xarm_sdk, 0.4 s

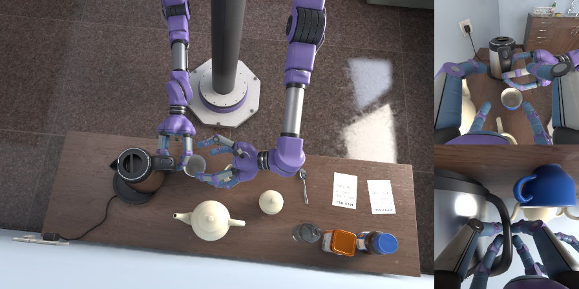R 709 -267 124, 95 -15 -28, 31 67 68, 28, tips 0 -23 178, 22 2 177, 4 25 177, -18 -1 176. L 729 -148 197, -13 -91 -39, -74 -17 65, 119, tips 0 70 179, 70 0 179, 0 -69 179, -70 0 178. Camera 978 -147 1232, -29 3 -96, 9 100 1
right.set_servo_cartesian([709.3, -266.9, 123.9, 112.4, 43.0, 96.5])
right.set_gripper_position(121)
right.move_thumb(0.0, -22.7, 178.0)
right.move_index(21.6, 1.8, 177.2)
right.move_middle(4.3, 24.7, 177.1)
right.move_ring(-18.1, -1.3, 176.4)
left.set_servo_cartesian([728.7, -148.2, 196.6, 120.9, -40.6, -29.6])
left.set_gripper_position(519)
left.move_thumb(0.0, 69.8, 178.9)
left.move_index(70.0, -0.3, 178.6)
left.move_middle(-0.1, -69.2, 178.6)
left.move_ring(-69.8, 0.2, 178.4)

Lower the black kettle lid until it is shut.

right.set_servo_cartesian([708.6, -266.3, 125.9, 112.1, 42.7, 96.2])
right.set_gripper_position(57)
right.move_thumb(0.0, -9.7, 171.2)
right.move_index(5.6, -3.3, 168.1)
right.move_middle(-3.7, 9.6, 170.1)
right.move_ring(-5.4, 1.7, 168.6)
left.set_servo_cartesian([728.6, -148.1, 196.7, 120.9, -40.6, -29.6])
left.set_gripper_position(521)
left.move_thumb(0.0, 69.7, 178.9)
left.move_index(70.6, -0.1, 178.7)
left.move_middle(-0.2, -69.6, 178.7)
left.move_ring(-70.1, 0.1, 178.4)
